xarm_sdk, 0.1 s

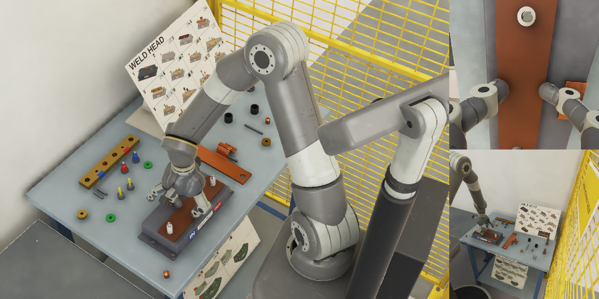R 460 -89 78, 0 -1 -100, 99 -13 0, 34, tips 0 -30 176, 30 102 173, 0 28 178, -30 102 173. Camera -68 748 1446, 29 -59 -75, -90 -44 0
arm.set_servo_cartesian([460.2, -89.1, 77.8, 179.8, 0.4, 82.3])
arm.set_gripper_position(192)
arm.move_thumb(0.0, -30.1, 176.2)
arm.move_index(30.3, 102.1, 172.8)
arm.move_middle(0.0, 27.6, 178.4)
arm.move_ring(-30.3, 101.7, 172.8)

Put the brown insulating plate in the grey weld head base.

arm.set_servo_cartesian([460.0, -89.1, 78.2, 179.8, 0.5, 82.3])
arm.set_gripper_position(284)
arm.move_thumb(0.0, -39.7, 176.1)
arm.move_index(30.3, 120.2, 160.6)
arm.move_middle(0.0, 37.6, 178.3)
arm.move_ring(-30.3, 121.5, 160.2)
